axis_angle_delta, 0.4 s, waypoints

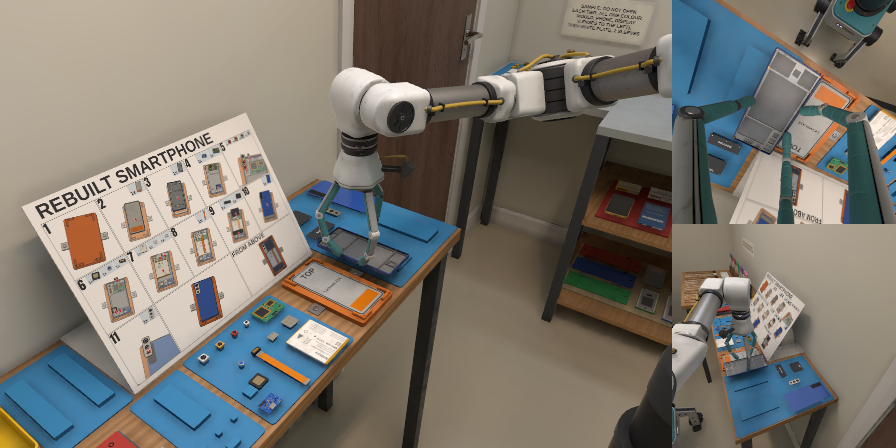R 524 -160 53, -1 -1 -100, 6 100 -1, 66, tips 0 -55 199, 25 20 198, -24 20 198. Base. Camera 149 524 612, 44 -72 -54, -85 -53 1

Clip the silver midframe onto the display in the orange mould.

position: 0.5 8.0 -0.7; rotation: 0.64 -0.77 0.02 0.5; gripper: 5.1; thumb: 0.0 1.2 -0.1; index: -0.3 -0.7 -0.1; middle: 0.3 -0.7 -0.1
base: 0.0 0.0 0.0
